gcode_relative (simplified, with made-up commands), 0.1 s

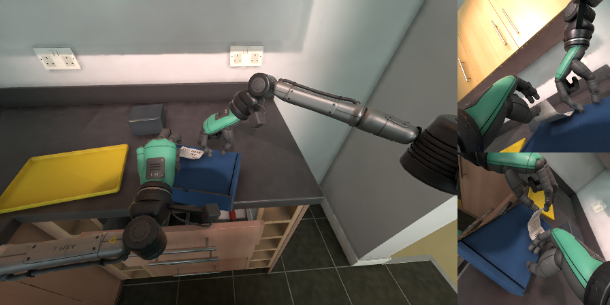R 503 -5 90, 0 4 -100, 11 99 4, 21, tips 13 30 124, 24 66 125, 7 66 125, -10 40 67, -22 39 59. L 460 95 150, 86 -1 -51, -51 -3 -86, 11, tips 15 -36 123, 24 -62 125, 6 -62 125, -10 -40 66, -22 -39 60. Base. Head -5 39. Camera 114 -7 453, 73 -6 -69, -8 -100 1

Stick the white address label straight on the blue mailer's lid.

T1 G91 G1 X0.0 Y0.0 Z0.0 A0.0 B0.0 C0.0 S27.1
T2 G91 G1 X10.6 Y19.4 Z3.2 A0.0 B0.2 C0.2 S12.0
